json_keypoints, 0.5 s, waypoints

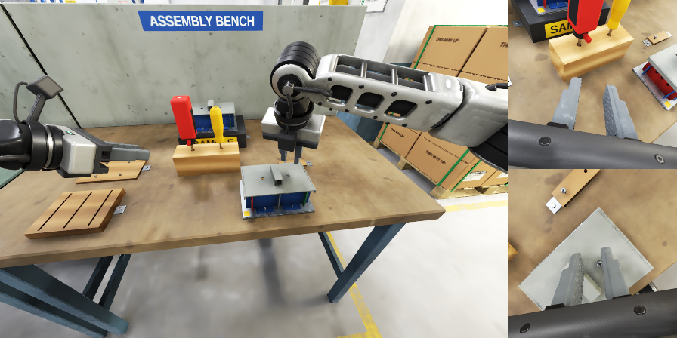R 494 -66 119, 32 -12 -94, -35 -94 0, 21. L 434 263 161, 73 -42 -54, -50 -87 0, 27. Base. Camera 125 4 373, 78 4 -62, 5 -100 0
{"right": {"points": [455.3, -51.5, 232.0, 501.2, -46.6, 119.4, 487.1, -85.1, 119.4]}, "left": {"points": [346.4, 313.1, 225.5, 422.2, 242.3, 160.8, 445.6, 282.7, 160.8]}, "base": [0.0, 0.0, 0.000]}

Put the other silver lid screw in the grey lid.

{"right": {"points": [550.8, -56.8, 192.1, 596.6, -51.8, 79.4, 582.5, -90.3, 79.4]}, "left": {"points": [347.4, 312.3, 224.6, 423.1, 241.5, 159.8, 446.5, 281.9, 159.9]}, "base": [-0.4, 0.0, 0.000]}
